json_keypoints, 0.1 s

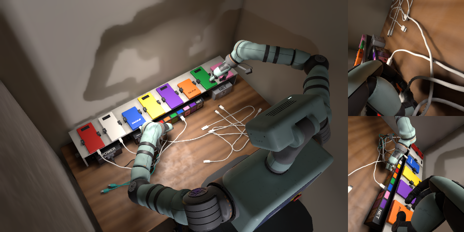R 495 -223 1045, 9 -3 -100, 26 97 0, 10, tips 15 24 90, 14 55 91, 5 37 63. L 506 62 828, 31 0 -95, 0 100 0, 0, tips 16 -30 88, 17 -41 89, 5 -36 59. Base. Camera -85 446 2074, 44 -32 -84, -56 -83 2
{"right": {"points": [484.7, -220.3, 1164.0, 491.6, -237.6, 1044.6, 499.2, -209.0, 1044.5], "thumb": [14.7, 24.0, 90.4], "index": [14.4, 55.3, 91.4], "middle": [5.2, 37.1, 63.0]}, "left": {"points": [468.7, 62.6, 942.4, 506.0, 72.4, 828.4, 506.0, 52.4, 828.4], "thumb": [16.3, -29.9, 88.0], "index": [16.7, -40.9, 88.7], "middle": [5.2, -36.2, 59.2]}, "base": [0.0, 0.0, 0.000]}

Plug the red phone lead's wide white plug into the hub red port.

{"right": {"points": [486.5, -220.4, 1163.2, 493.1, -237.7, 1043.7, 500.8, -209.2, 1043.6], "thumb": [14.5, 23.8, 90.1], "index": [14.3, 55.9, 91.3], "middle": [5.2, 37.0, 63.7]}, "left": {"points": [478.7, 63.2, 943.5, 515.9, 73.4, 829.5, 516.0, 52.9, 829.5], "thumb": [17.3, -44.8, 81.1], "index": [19.7, -27.9, 80.7], "middle": [5.2, -36.2, 56.8]}}
